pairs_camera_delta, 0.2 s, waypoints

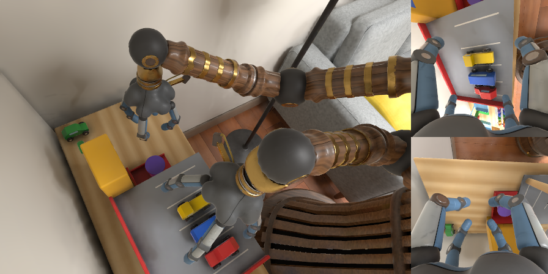R -166 -44 797, -16 50 85, -20 83 -53, 64, tips 0 -42 179, 42 0 179, 0 42 179, -42 0 179. L 7 168 605, -39 50 77, 34 -70 63, 195, tips 0 110 179, 110 0 179, 0 -110 179, -110 0 179. Camera 1569, 11 -43 -89

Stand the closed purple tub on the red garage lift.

R: position x=-3 y=-27 z=+3 rotation rx=+0.1 ry=-1.3 rz=+0.6 grip=+1 thumb thumb_x=+0 thumb_y=+0 thumb_z=+1 index index_x=+0 index_y=+0 index_z=+0 middle middle_x=+0 middle_y=+0 middle_z=+0 ring ring_x=+0 ring_y=+0 ring_z=+0 | L: position x=+0 y=+0 z=+0
